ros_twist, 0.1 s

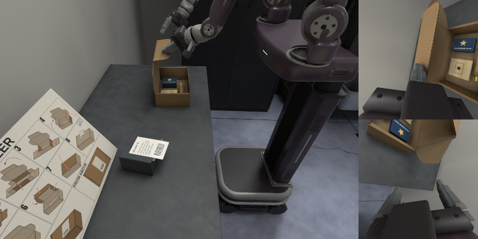R 537 -328 192, 55 40 -74, 62 40 67, 88. L 529 -19 246, 78 -35 -53, -57 -2 -82, 0. Base. Camera 452 828 604, 2 -75 -66, -100 -2 0

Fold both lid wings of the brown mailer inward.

right_twist: {linear: {x: 0.003, y: 0.000, z: -0.002}, angular: {x: 0.00, y: 0.00, z: 0.00}}
right_gripper: {position: 0.088}
left_twist: {linear: {x: 0.050, y: -0.006, z: -0.096}, angular: {x: 0.09, y: 0.02, z: 0.10}}
left_gripper: {position: 0.000}
cmd_vel: {linear: {x: 0.000, y: 0.000}, angular: {z: 0.00}}
